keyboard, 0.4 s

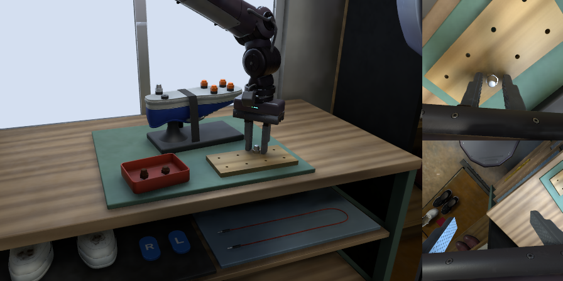R 445 26 717, 0 100 0, -96 0 28, 110. L 113 369 838, 0 100 0, -88 0 47, 29. Base. Camera 406, 0 39 92, 100 -1 0

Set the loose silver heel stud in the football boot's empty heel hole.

L> x29
